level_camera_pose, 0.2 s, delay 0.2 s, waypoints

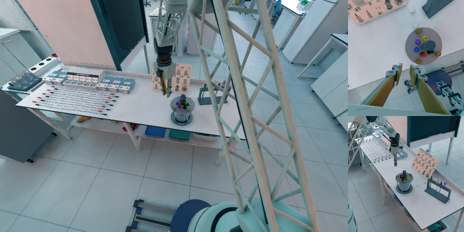R -57 629 733, 1 100 1, 78 0 -62, 29. Base. Camera 945, 0 78 63, 100 0 0
R486657433501600501578500438029 B500500500

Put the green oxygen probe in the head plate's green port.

R489652435500600500578500438029 B500501500
